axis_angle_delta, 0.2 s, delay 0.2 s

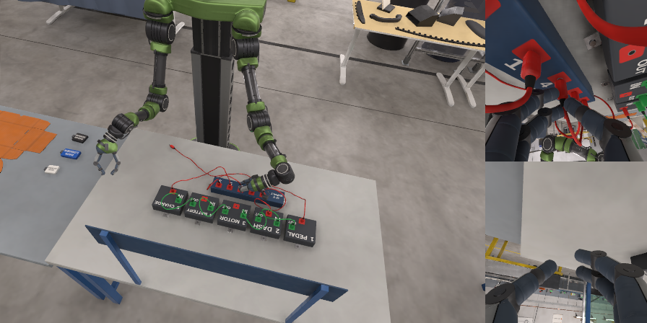R 746 -258 103, 69 20 -70, -46 86 -20, 22, tips 0 -20 145, 12 19 146, -12 19 146. L 648 361 87, -21 -63 -74, 85 -49 18, 0, tips 0 6 145, 12 -17 148, -12 -6 146. Base. Camera 1399 439 1203, -63 -7 -78, -22 97 8

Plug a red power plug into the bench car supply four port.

right position: 0.1 0.0 0.0; rotation: 0.70 0.71 -0.04 0.1; gripper: 2.2; thumb: 0.0 0.1 0.0; index: 0.0 -0.1 0.0; middle: 0.0 0.0 0.0
left position: 0.1 -0.1 -0.7; rotation: -0.74 -0.61 0.30 0.2; thumb: 0.0 -1.4 -0.7; index: 0.0 1.5 -0.5; middle: 0.0 1.1 -0.5
base: 0.0 0.0 0.0
